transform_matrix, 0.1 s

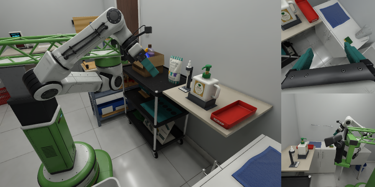R 500 -259 335, 57 -35 -74, -20 -94 29, 94. Base. Camera 327 -780 553, 19 84 -51, 97 -24 -3
matrix: 0.797 -0.202 0.569 0.500 0.012 -0.937 -0.349 -0.259 0.604 0.285 -0.745 0.335; gripper: 0.094
base: 0.000 0.000 0.000

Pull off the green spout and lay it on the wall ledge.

matrix: 0.762 -0.175 0.623 0.557 0.031 -0.952 -0.305 -0.235 0.647 0.251 -0.720 0.333
